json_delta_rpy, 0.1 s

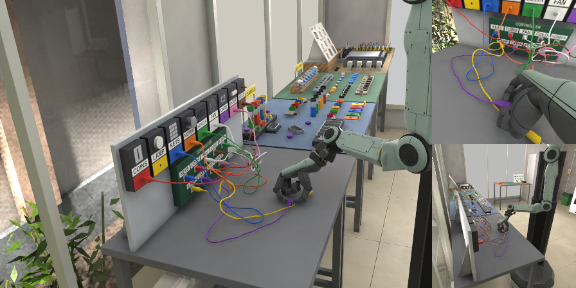R 273 -302 851, 32 33 -89, 68 -73 -3, 2, tips 21 41 128, 26 70 131, 8 53 77, -13 50 70. Base. Camera 825 767 1550, -26 -89 -36, -95 31 -8

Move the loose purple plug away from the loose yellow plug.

{"arm": {"position": {"x": 0.1, "y": 0.6, "z": 1.1}, "grip": 0.00}}
